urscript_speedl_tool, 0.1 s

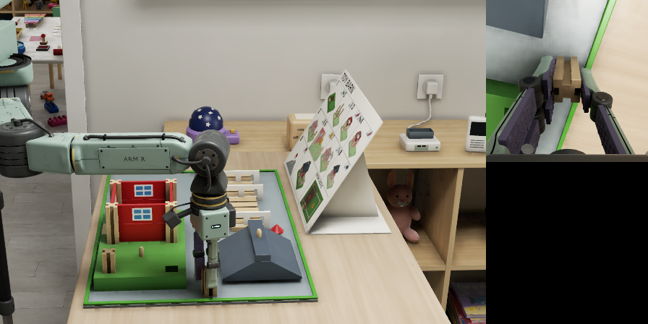R -50 765 1342, 0 100 0, 32 0 -95, 23. Base. Camera 815, 1 37 93, 100 -2 0

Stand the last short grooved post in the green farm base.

speedl(in_tool([0.000, 0.000, -0.090, 0.00, 0.00, 0.00]), a=5)
rq_move(254)
set_base([0.000, 0.000, 0.00])
